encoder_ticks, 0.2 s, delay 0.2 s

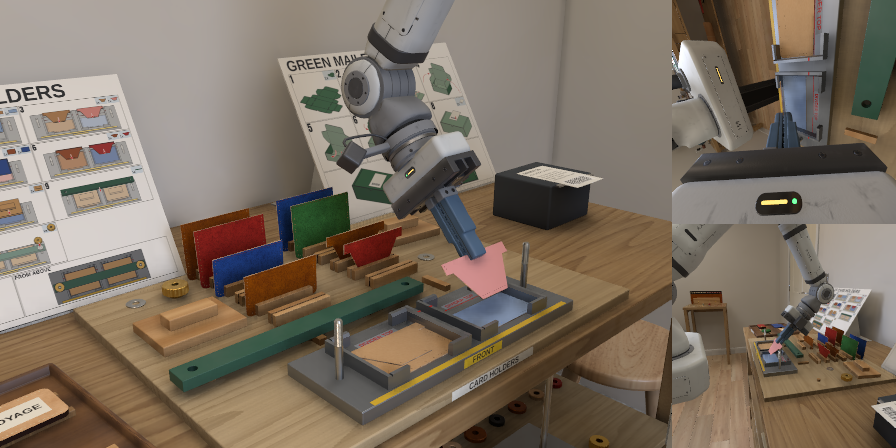R joints 3 39 110 6 72 -85, 417 7 916, -66 14 -74, 73 -15 -67, 0. Torso joints 524. Base. Camera 101 644 1191, 59 -74 -33, -79 -62 -2
2080,2494,3301,2122,2872,1079,0,524,0,0,2048

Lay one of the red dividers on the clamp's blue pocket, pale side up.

2080,2496,3304,2122,2866,1081,0,524,0,0,2048
